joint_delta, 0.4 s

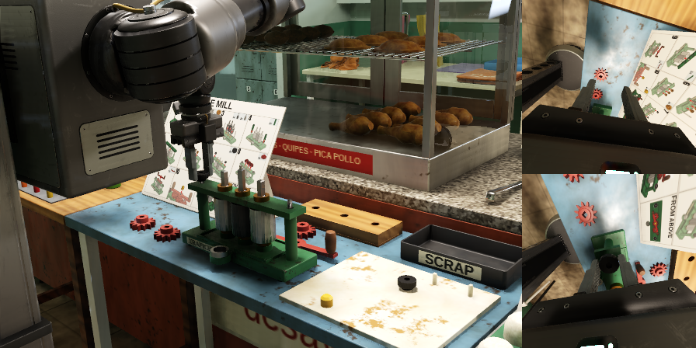R joints 101 -14 -109 92 -68 10 108, 420 85 161, 0 0 -100, 100 -3 0, 33. L joints 119 52 -119 131 -75 10 74, 407 337 242, 0 0 -100, 100 -3 0, 48. Torso joints 804. Base. Camera -442 -908 557, 69 65 -30, 67 -74 -5

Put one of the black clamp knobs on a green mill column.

R500499500498499502499515 B500500500
